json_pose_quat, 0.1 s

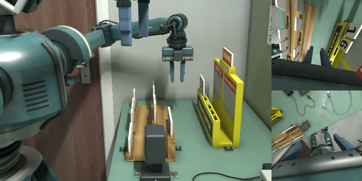R 352 -8 398, 0 0 -100, 0 -100 0, 110. L 346 521 161, 0 1 -100, 96 26 0, 24. Base. Camera 560 -674 495, -29 91 -30, 96 29 -3
{"right": {"position": [0.352, -0.008, 0.398], "rotation": [0.001, -1.000, 0.000, 0.000], "gripper": 0.110}, "left": {"position": [0.346, 0.521, 0.161], "rotation": [0.002, -0.606, -0.795, -0.004], "gripper": 0.024}, "base": [0.000, 0.000, 0.000]}

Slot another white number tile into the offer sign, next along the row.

{"left": {"position": [0.301, 0.488, 0.152], "rotation": [0.000, -0.606, -0.796, 0.002]}}
